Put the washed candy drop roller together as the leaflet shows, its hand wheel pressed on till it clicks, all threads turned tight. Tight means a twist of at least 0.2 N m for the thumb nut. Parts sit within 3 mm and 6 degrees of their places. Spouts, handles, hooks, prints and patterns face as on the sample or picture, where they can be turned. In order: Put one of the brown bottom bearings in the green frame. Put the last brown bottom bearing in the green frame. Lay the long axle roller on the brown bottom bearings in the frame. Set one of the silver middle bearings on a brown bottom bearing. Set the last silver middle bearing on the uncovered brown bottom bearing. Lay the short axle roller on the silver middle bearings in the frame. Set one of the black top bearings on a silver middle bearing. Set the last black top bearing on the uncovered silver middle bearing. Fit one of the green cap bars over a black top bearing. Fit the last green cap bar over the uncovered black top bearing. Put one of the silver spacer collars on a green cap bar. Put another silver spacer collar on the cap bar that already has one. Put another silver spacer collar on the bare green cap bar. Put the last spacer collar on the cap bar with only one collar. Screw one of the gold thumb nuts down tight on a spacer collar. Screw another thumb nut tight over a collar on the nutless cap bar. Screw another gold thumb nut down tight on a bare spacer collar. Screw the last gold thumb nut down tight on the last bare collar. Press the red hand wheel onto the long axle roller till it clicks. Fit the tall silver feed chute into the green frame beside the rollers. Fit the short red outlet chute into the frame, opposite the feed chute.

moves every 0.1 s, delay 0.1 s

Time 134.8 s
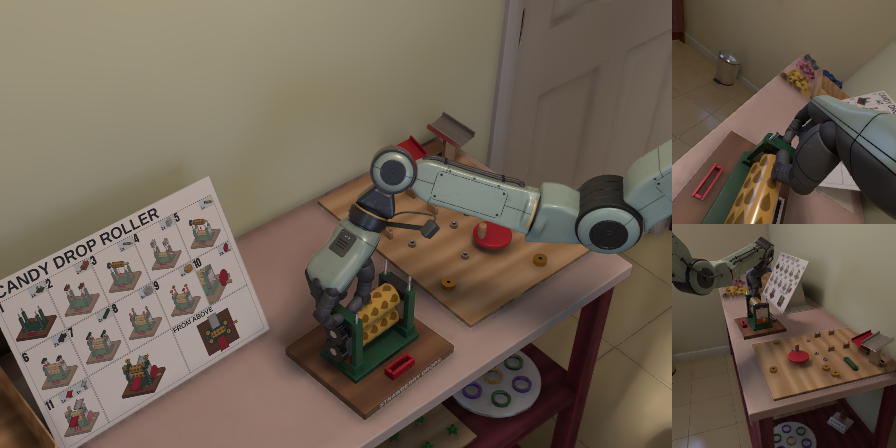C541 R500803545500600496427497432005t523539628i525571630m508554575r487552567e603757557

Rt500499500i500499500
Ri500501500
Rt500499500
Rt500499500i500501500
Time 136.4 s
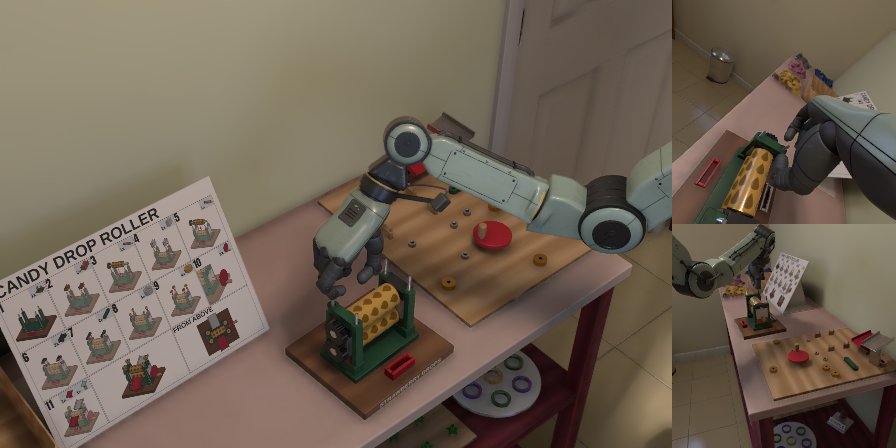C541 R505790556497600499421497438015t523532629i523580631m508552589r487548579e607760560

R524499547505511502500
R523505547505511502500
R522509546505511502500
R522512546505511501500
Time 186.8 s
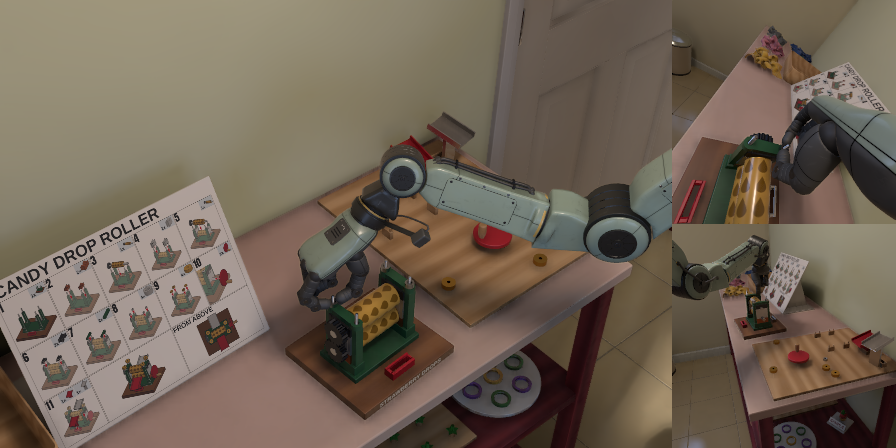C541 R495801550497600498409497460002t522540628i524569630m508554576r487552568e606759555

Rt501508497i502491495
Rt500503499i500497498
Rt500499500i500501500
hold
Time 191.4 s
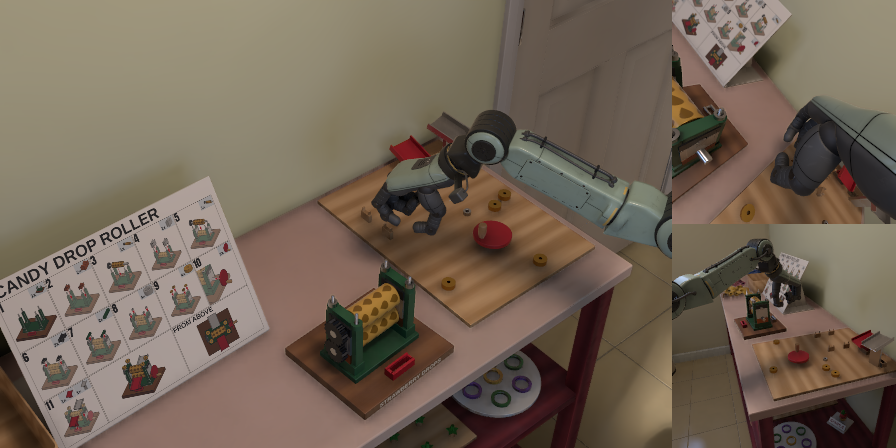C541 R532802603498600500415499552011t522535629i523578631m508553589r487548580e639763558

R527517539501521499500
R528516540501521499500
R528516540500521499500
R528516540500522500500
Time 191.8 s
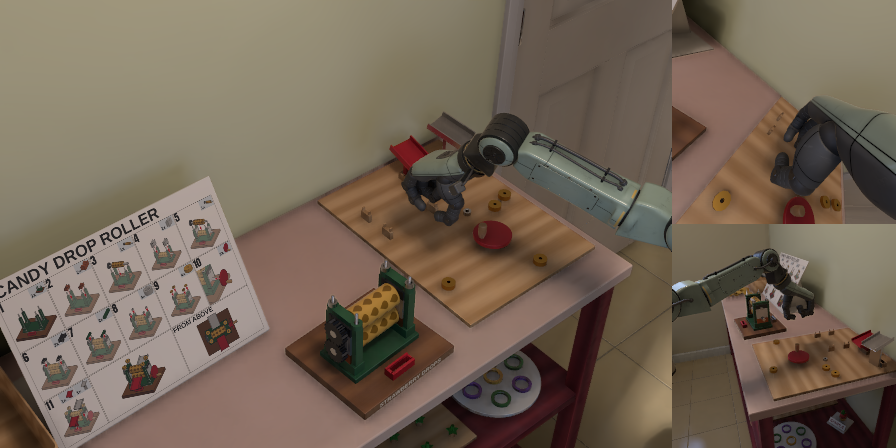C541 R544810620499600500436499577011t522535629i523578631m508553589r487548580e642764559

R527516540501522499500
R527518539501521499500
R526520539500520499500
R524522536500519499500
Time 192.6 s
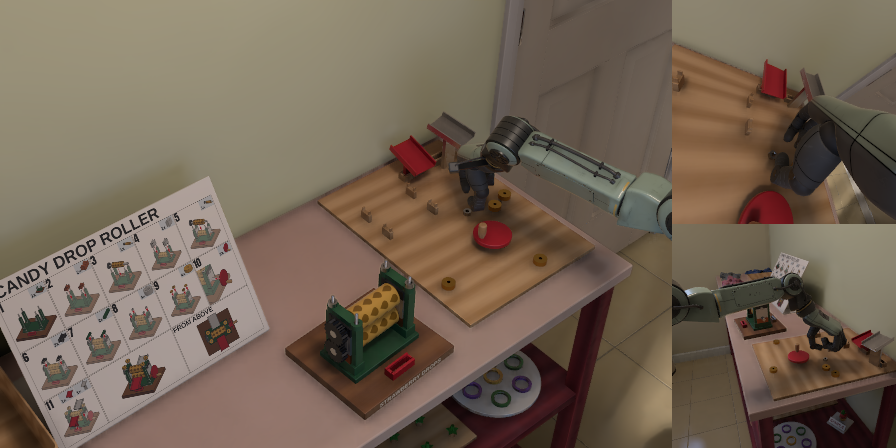C541 R564827649500600499484500599011t522535629i523578631m508553589r487548580e640762567

R500503500
R499500499500500500500
hold
R500500500
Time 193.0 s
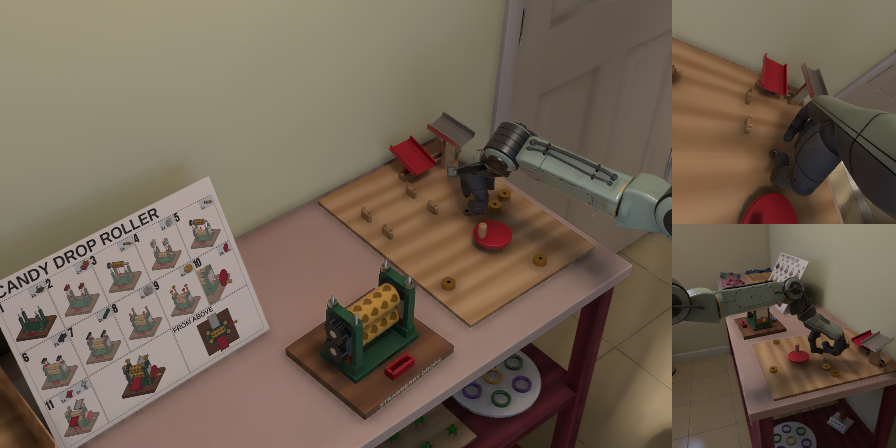C541 R564828649500600500485500599011t522535629i523578631m508553589r487548580e640762567

hold
hold
R499504499
R498509498
R498512498
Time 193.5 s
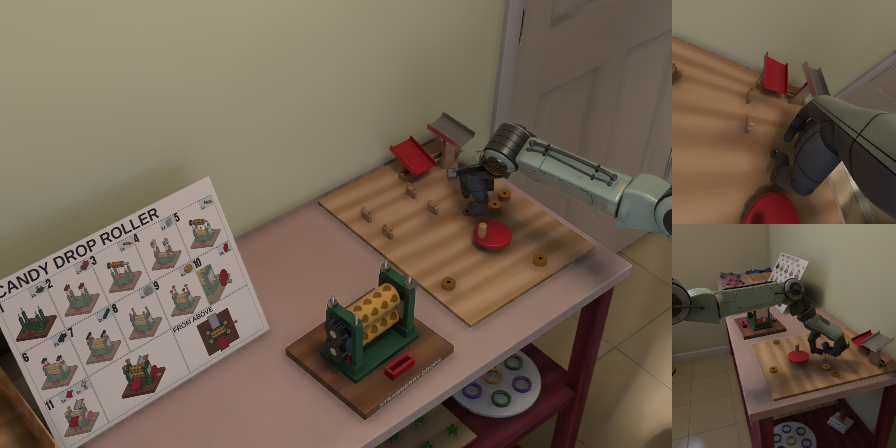C541 R564830649500600500485500599011t522535629i523578631m508553589r487548580e640762567

R498512498
R499511499
R500509500
R501505500
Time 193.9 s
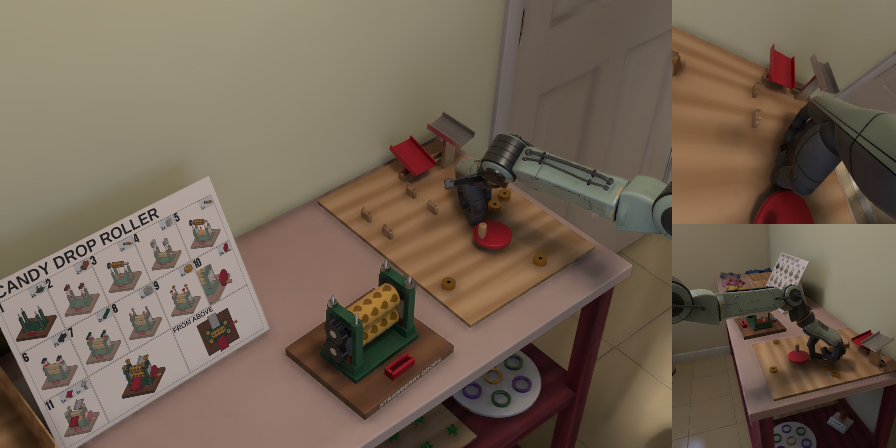C541 R563835648500600500485500599011t522535629i523578630m508553589r487548580e639761567

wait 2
Rt500502500i500499501
Rt500505500i500496501
hold
Ri500495500
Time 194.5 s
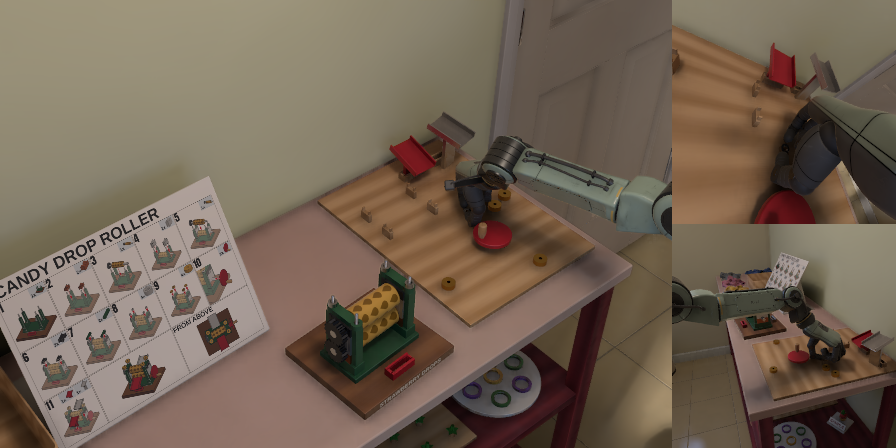C541 R563835649500600500485500599007t522538629i524575630m508553589r487548580e639761567

R500502499i501495500
Rt500501500i501495500
Rt500499499i500499500
Rt501503497i501496498m500500497r500500497
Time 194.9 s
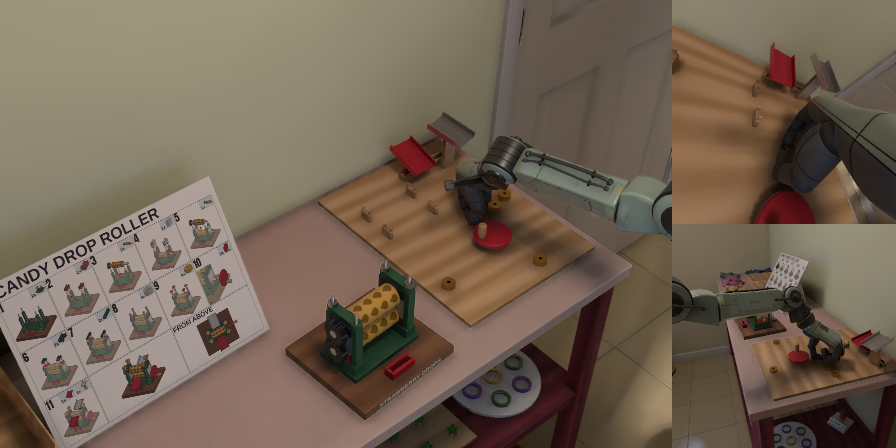C541 R563835649500600500485500599003t522539629i525571630m508553589r487548580e639761567

Rt501508495i501493496m500499496r500500496
Rt501510496i501492496
R500500500t501511497i501490496m500500496r500500496
R500498500i502490496m500500496
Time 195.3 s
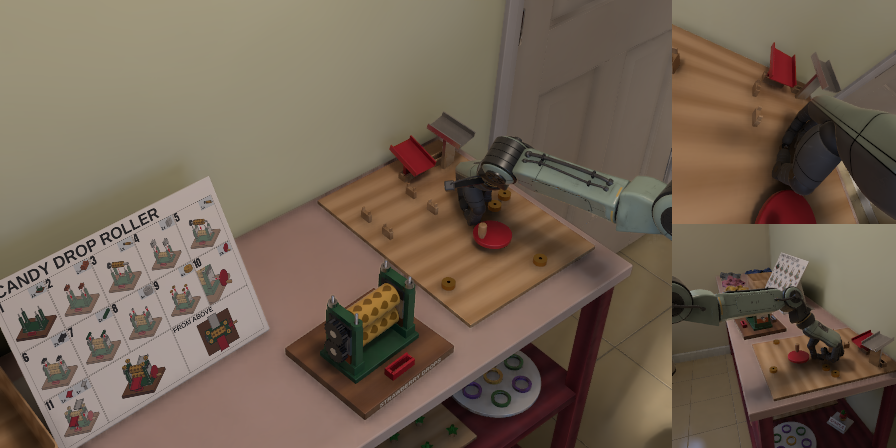C541 R563835648500600500485500599001t523541627i524570630m508552586r487548576e639761567

R500495500t501510496i502489495m500500496r500500497
R500491500t501510495i502488494m500500496r500501497
R500488499t501511495m500500496r500501497
R498480496
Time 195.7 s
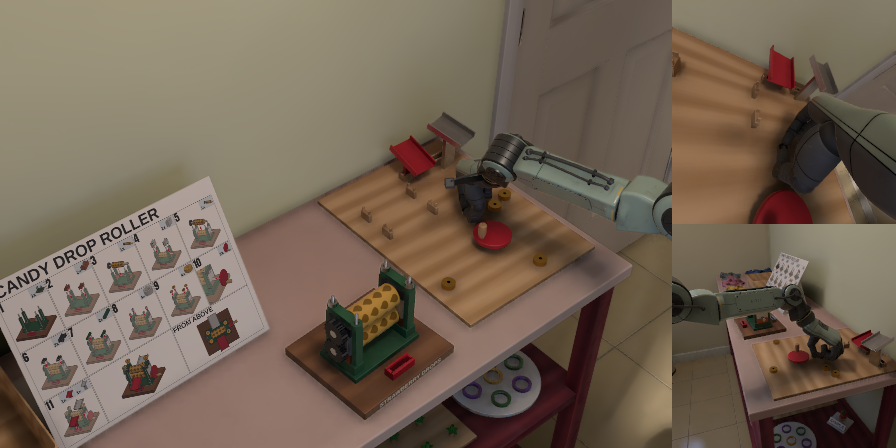C541 R563832648500600500485500599001t522541628i524570631m508552580r487549571e640762567

R495473490m500501497r500501497
R488475477
R480479464
R477481459500499500500m500501499r500502499
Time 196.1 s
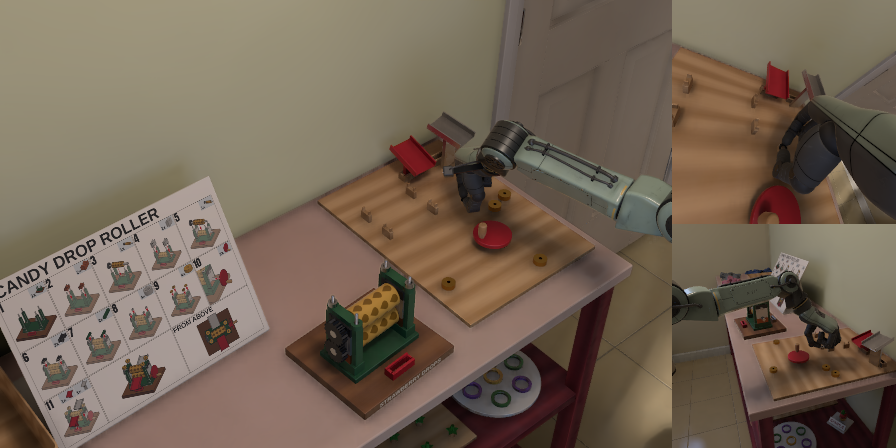C541 R559822641500600500485500599001t522541629i524569631m508553577r487550568e640763563

R477481457
R477481457500499499500
R477481458500498499500
R477481458
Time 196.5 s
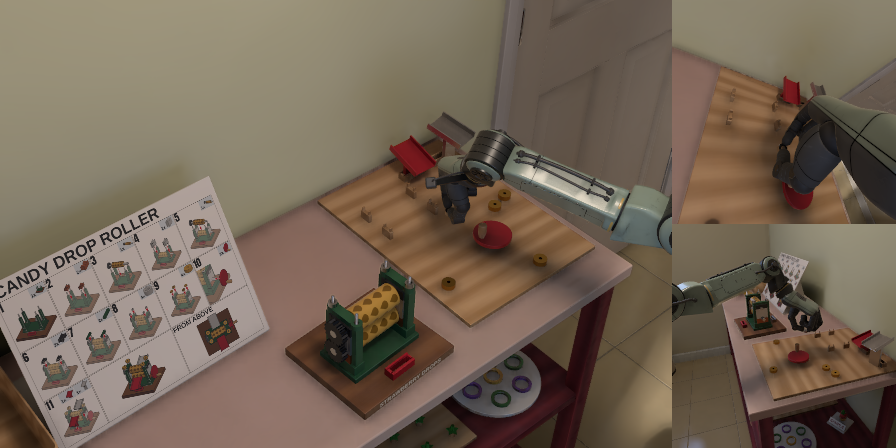C541 R548812619500600502482499598001t522541629i524569631m508554576r487552567e637763557

R477481458500499500500
R476480458
R476480458499499500500
R477480458499499500500
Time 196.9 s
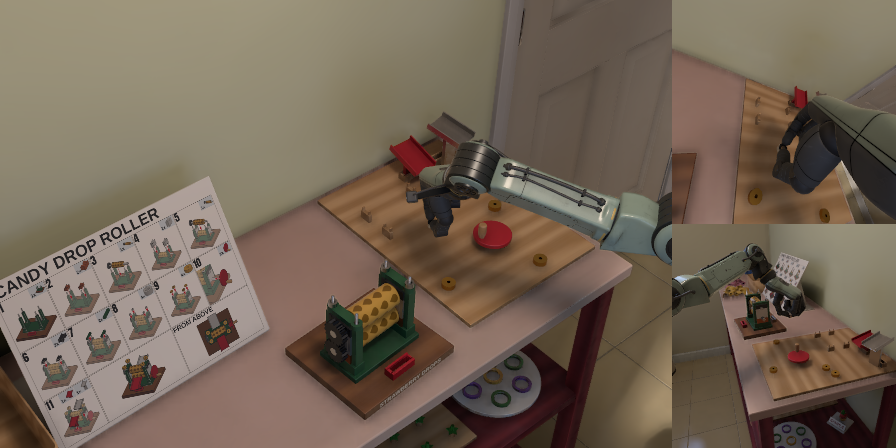C541 R539804603500600502482498598001t522541629i524569631m508554576r487552567e631761553

R477480459500499500500
R477480459500498500500
R477481458
R477485457
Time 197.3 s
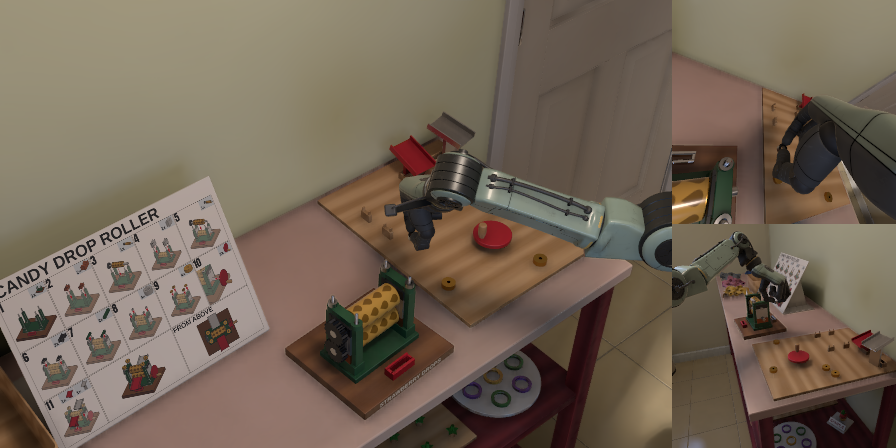C541 R528794582499600503479497598001t522541629i524569631m508554576r487552567e622757547

R476489456500499500500
R476494455500498500500
R476498455
R476499455500499500500
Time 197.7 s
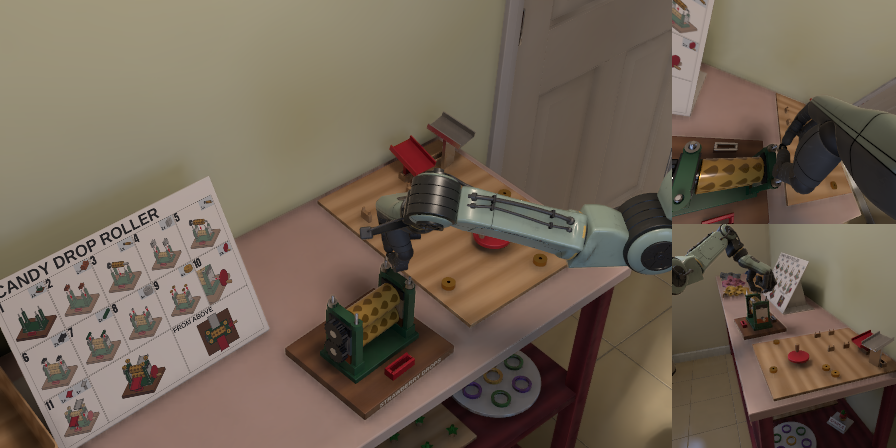C541 R519792564500600503478497597001t522541629i524569631m508554576r487552567e612752540

R476499456
R478500459499499500500
R481501464499498500500
R488506476
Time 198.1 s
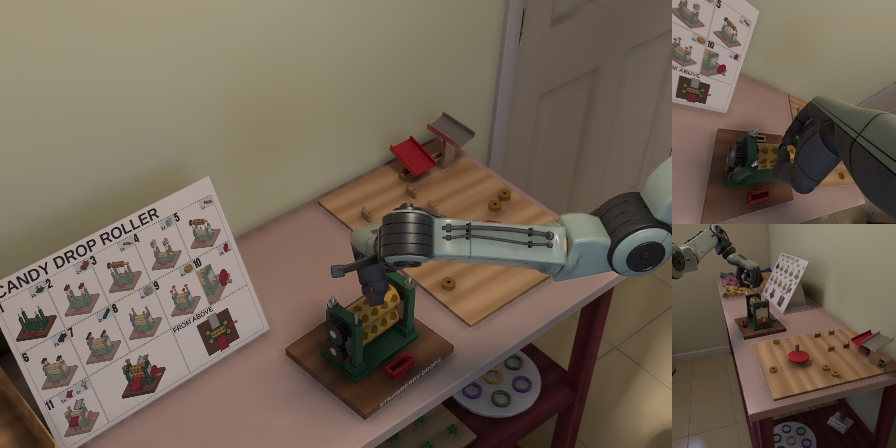C541 R508792545500600503477497597001t522541629i524569631m508554576r487552567e603744531

R495511489
R499508498500500501500
hold
hold
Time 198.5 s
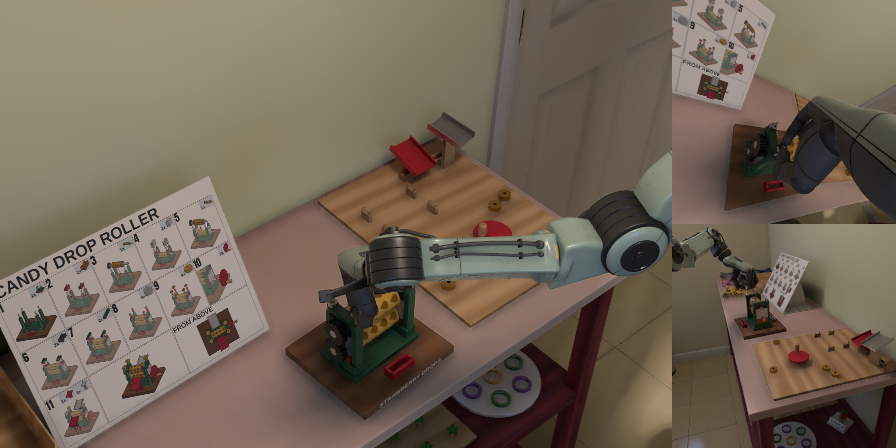C541 R506795540500600504476496597001t522541629i524569631m508554576r487552567e602742529

hold
R500500500
Rt502510495i503488493
hold
hold
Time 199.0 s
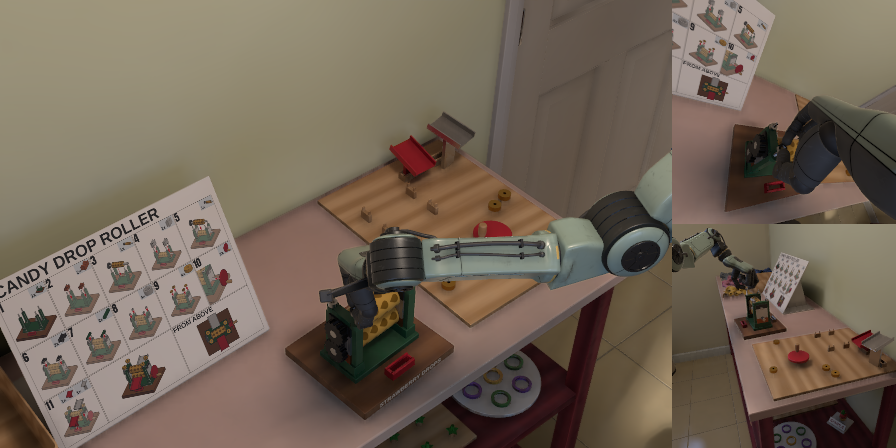C541 R506795540499600504476496597001t523541629i525569631m508554576r487552567e602742529

R502501501499500500500
R503503501
R502505501
R501506501
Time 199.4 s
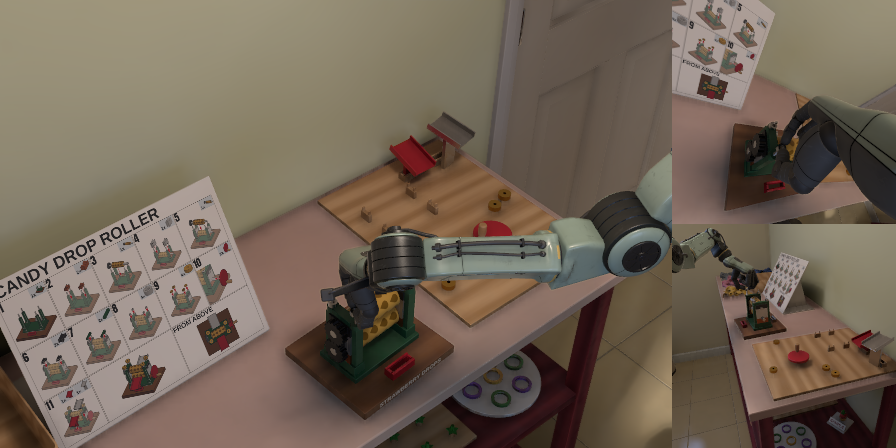C541 R507795541499600503476497597001t523541629i526569631m508554576r487552567e602743530

hold
R500505500
hold
hold
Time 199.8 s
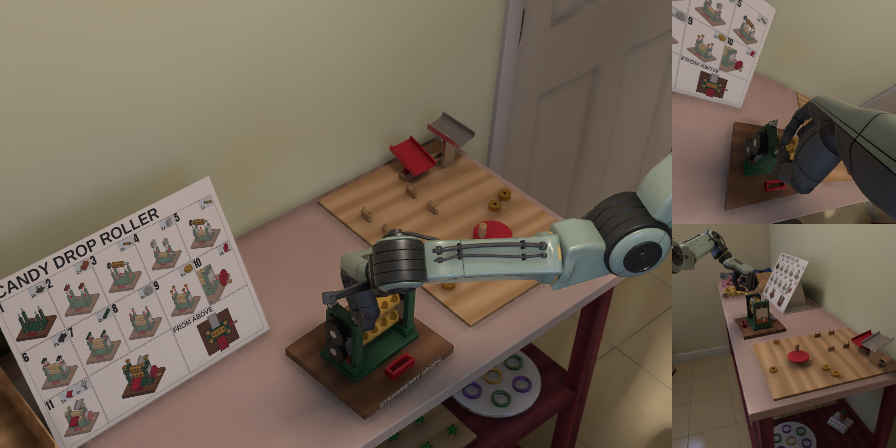C541 R507797541500600503476497597001t523541629i526569630m508554576r487552567e603743530

R499503499
R499506500
R499508500
R499508499
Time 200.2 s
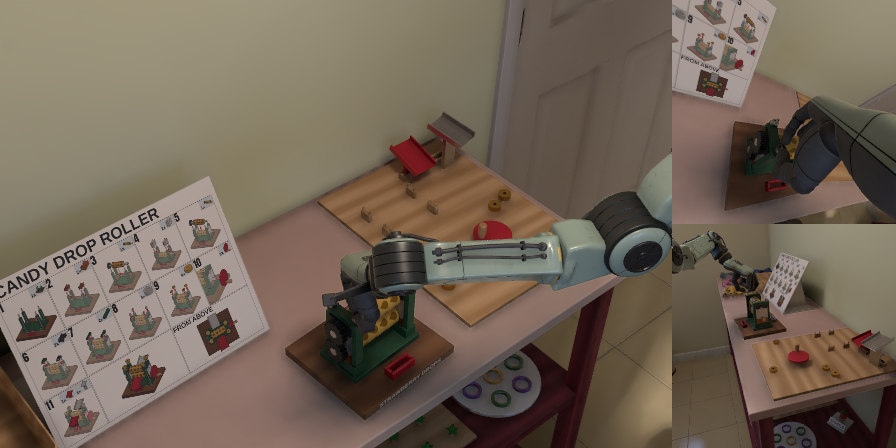C541 R507799541499600503476497597001t523541629i526569630m508554576r487552567e603743530

hold
R499501500
hold
hold
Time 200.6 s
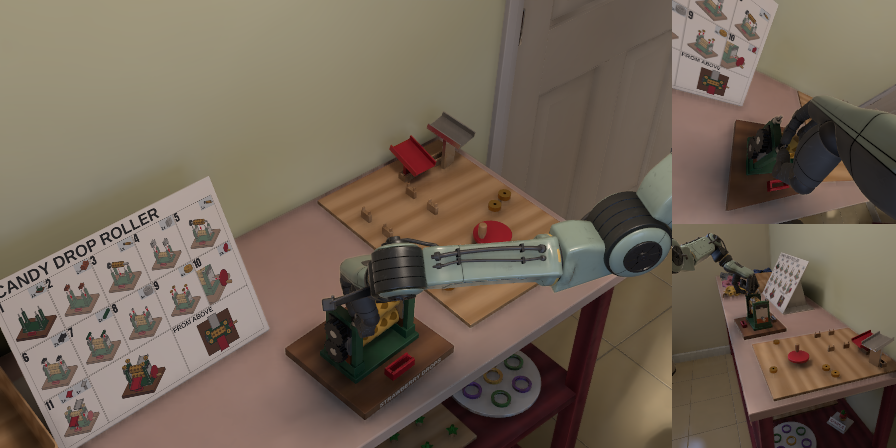C541 R507800541499600503476497597001t522541629i526569630m508554576r487552567e603743530

Rt502508497i500491495
Rt501503499i500497498
Rt500499500i501500500
Ri501501500
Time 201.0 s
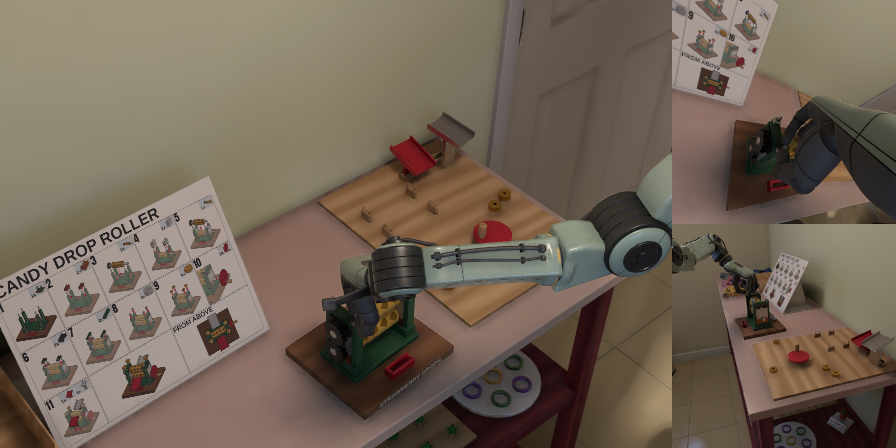C541 R507800541499600503476497597001t522541629i526569630m508554576r487552567e603743530

Rt500498500i500501500
Ri500502500
Rt500497500i500504500
Rt500495500i499507500m500499504r500498503
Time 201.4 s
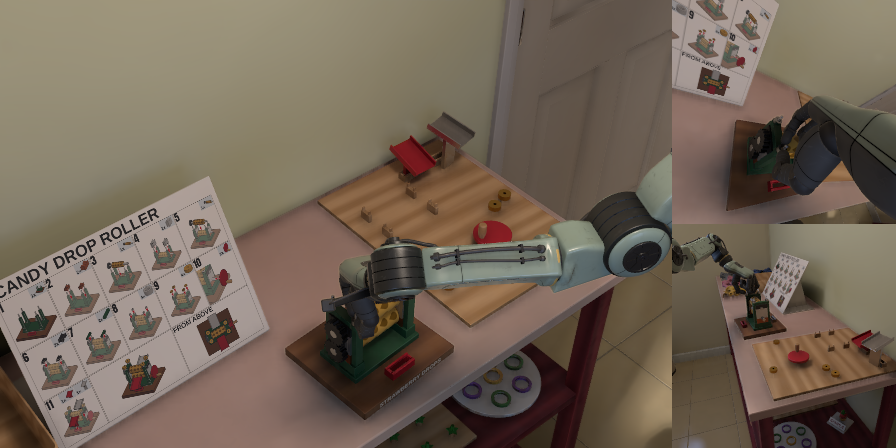C541 R507800541499600503476497597004t522539629i527571630m508554576r487552567e602743530

Rt500497500i498506500m500500507r500497507
Ri498503500m500500507r500497508
R500499500i498501500m500500507r500499507
R500495500m500499506r500500505
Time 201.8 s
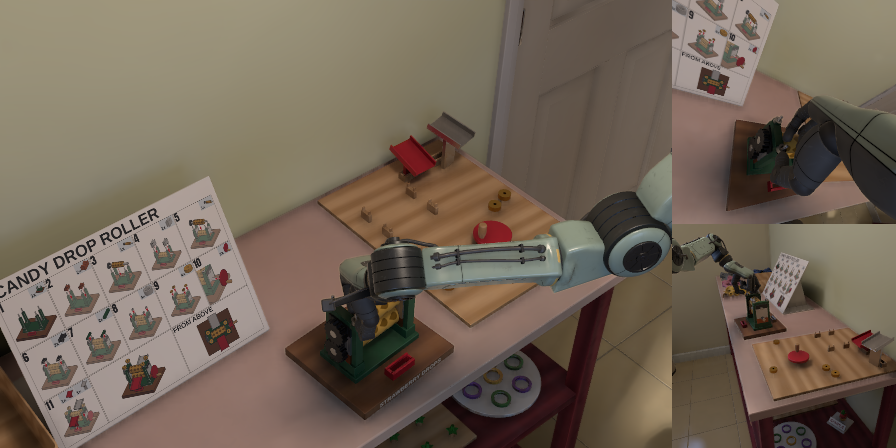C541 R507800541499600503476497597010t522536629i525577630m508554583r487549575e602743530

R500489500m500499505
R501481500r500500502
R501477500
R500480500
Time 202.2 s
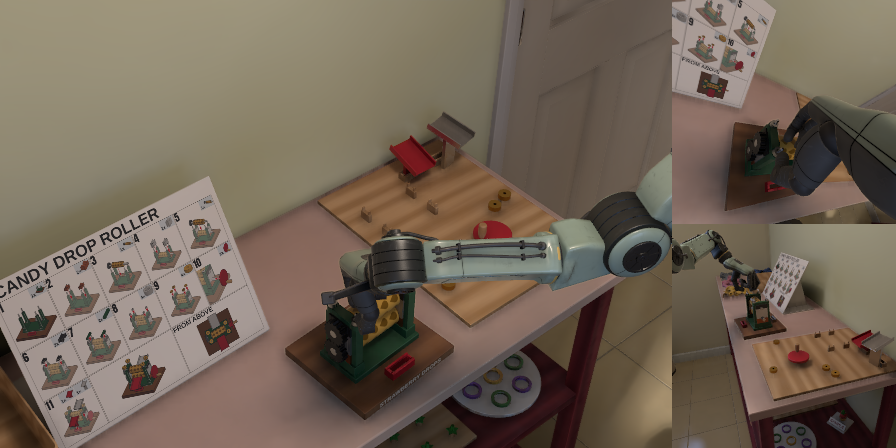C541 R507794541499600503476497597010t522536628i524577630m508552589r487549579e602743530

R499487500
R500494500
R500498500
hold
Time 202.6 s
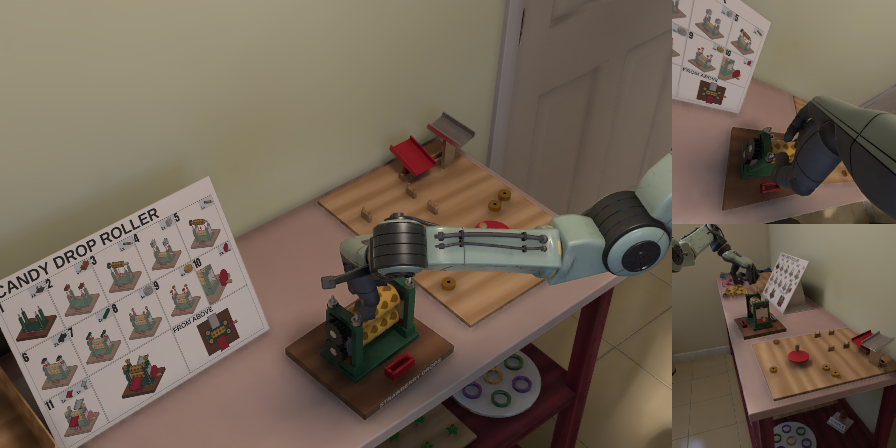C541 R507789541499600503476497597010t522536628i524577630m508552589r487549579e602743530

hold
Ri500500501
Rt500497505i499505507m499500505
Rt500484516i500520518m499502525
Rt500469520i501537518m498527549
Rt501462513i504539509m500564552
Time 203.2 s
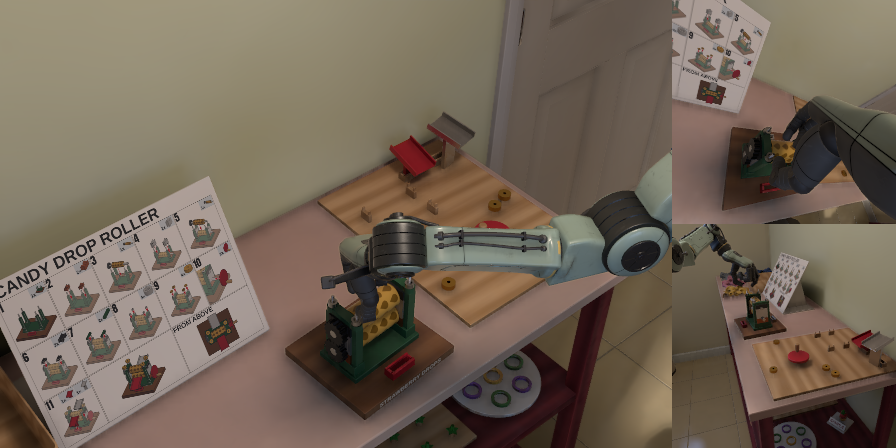C541 R507789541499600503476497597040t522519645i523600649m507557618r487549579e602743530

Rt499470503i506522501m501561532
Rt497484499i506510499m502542510
Rt497492498m501519500
Rt498496499
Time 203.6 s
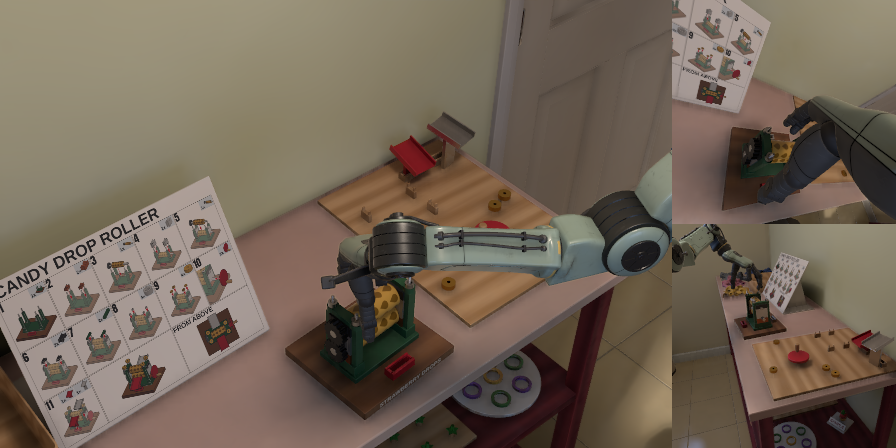C541 R507789541499600503476497597114t520489648i530624650m508621651r487549579e602743530

hold
R501499501t500506501i501499500m500498500
R503495504500498500500t500511501i501495500m500494500
R506492509500494500500t500513501i500493500m500491500
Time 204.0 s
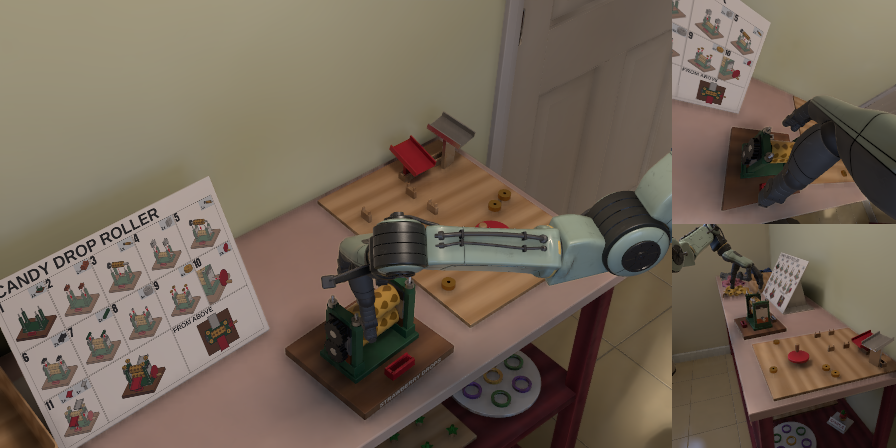C541 R507788541499600503475497597107t520493648i530618651m508622650r487549579e603743530

R513494517499487500500t500511500i500494499m500490500
R519499524499482500500t500511500i500496498m500489500
R522501528500479500500t500511500i500495499m500489500
R523500529500478500500t500511500i500493499m500489500
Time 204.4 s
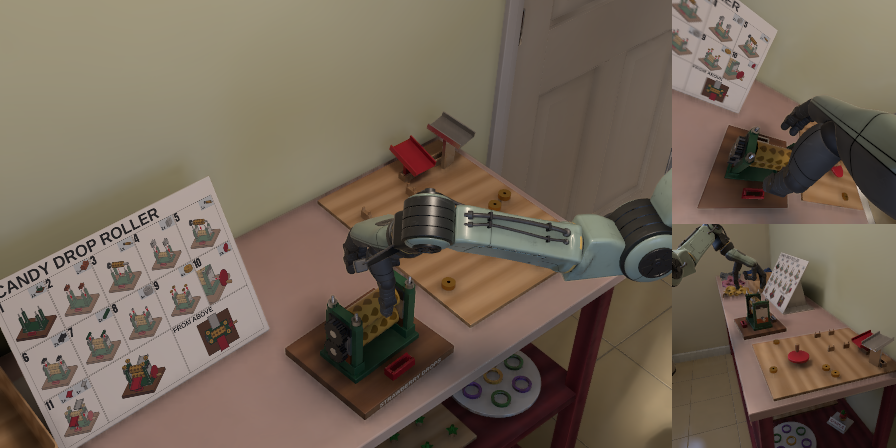C541 R514787551499600502451498587082t520508649i530611650m508608650r487549579e616754537

R523500530500478500500t500511500i500490500m500489500
R523500530500478500500t500510500i500490500m500489500
R523500529500477500500t500510500i500489500m501489500
R523500529500477500500t500508500i500489500m501489500
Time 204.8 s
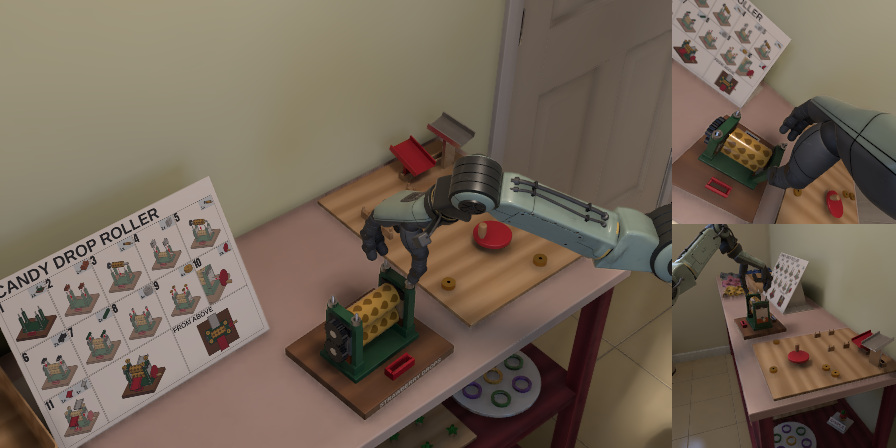C541 R525787564499600501424498565056t520521649i530598650m508594650r487549579e631761546

R523503530499478499500t500508500i500489500m500489500
R523509529499479499500t500508500i500489500m500490500
R521519527500480500500t500507500i500490500m500495500
R519528525500481500500t500502500i500495500m500496500
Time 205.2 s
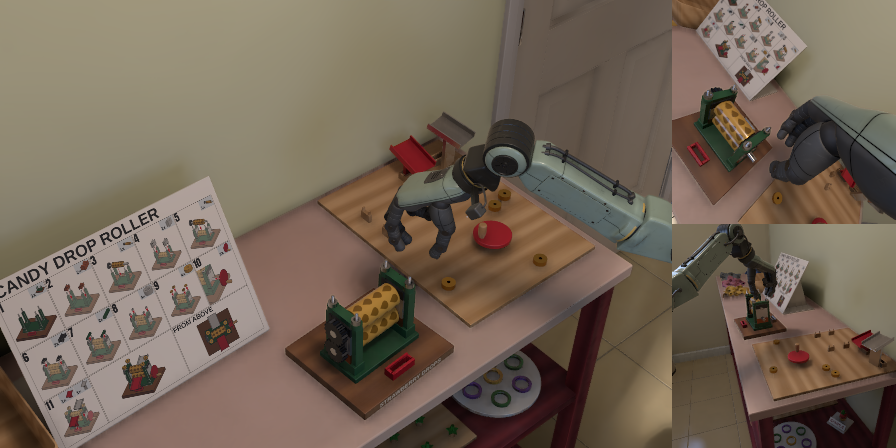C541 R534791577499600500407499536033t520530649i530584650m508582650r487549579e643765551

R518533523500482499500t500499500i500499500
R517534522500483500500t500505499i500497499m500495499r500500499
R517536522500484500500t500501500i500498500m500499500r500500501
R517536521501484500500t500504499m500498499r500499500
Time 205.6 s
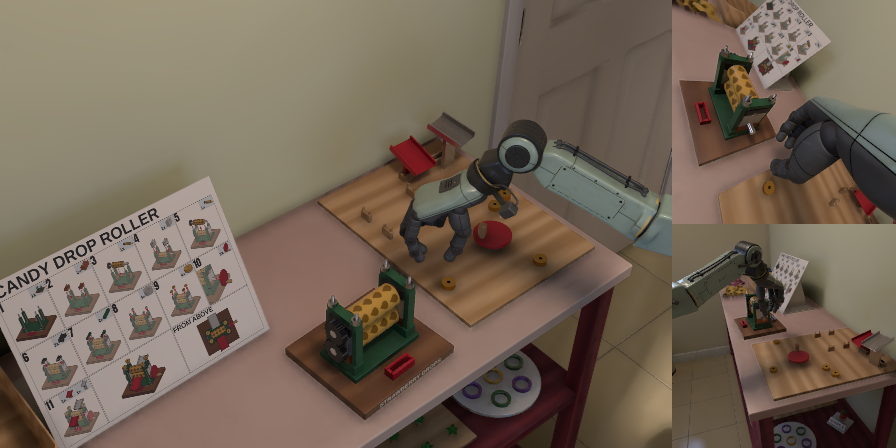C541 R542806587500600499400500510027t520533648i530580650m508578650r487549579e649766554

R516536520501484500500t501509498i500495499m500496498r500500498
R515533519500486500500t500499500i500499500m500501500r500500501
R512525515500489500500r500500501
R507516510501493499500
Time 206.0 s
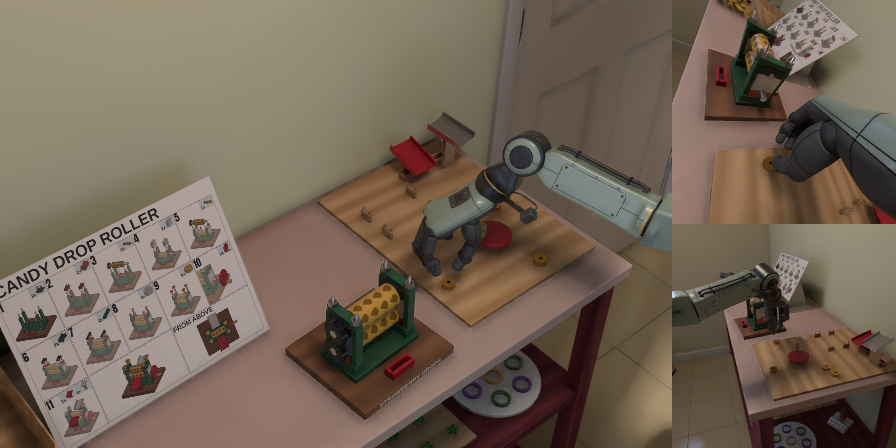C541 R549821595500600499401499488024t520535648i530578650m508578649r487548580e650766557

R503507505501497499500
R501501501500499500500
hold
hold
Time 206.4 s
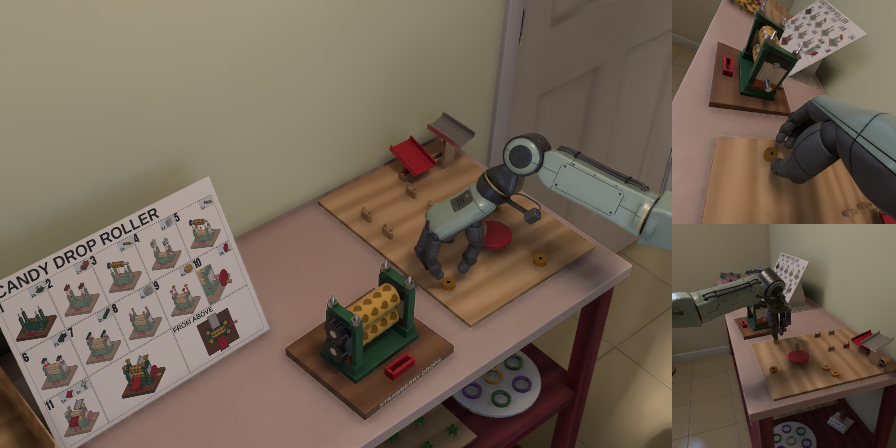C541 R549822596500600499401500485027t519533648i530579650m508579650r487548580e649766557

hold
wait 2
R501505498
R501510496
R501512497
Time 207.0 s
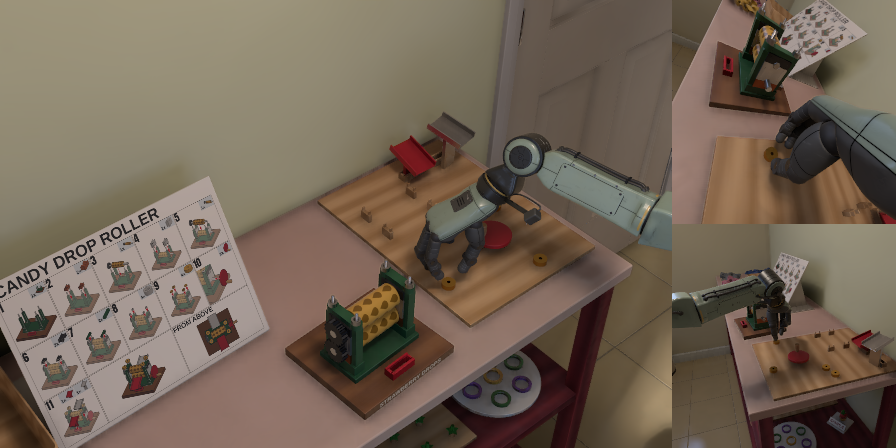C541 R550824596500600499401500485027t519533648i530579650m508579650r487548580e650766557

R500512499501500500500
R500511499
R500510499t500501500i500499500m500499500
R500505500t500504500i500495500m500495500
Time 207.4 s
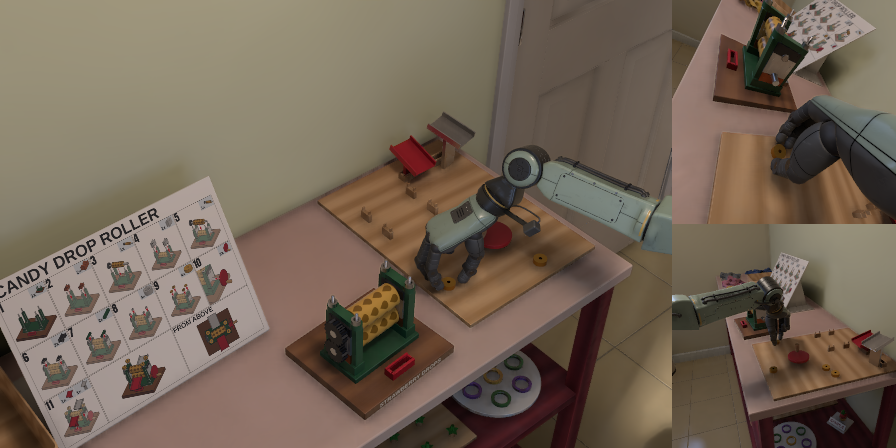C541 R550829595500600500401500485027t519533648i530579650m508579650r487548580e650766557

Rt500508500i500492500m500492500
Rt500510500i500495500m500495500
Rt500505499i500497499m500498499
Rt502521493i498491496m499491495r500500497
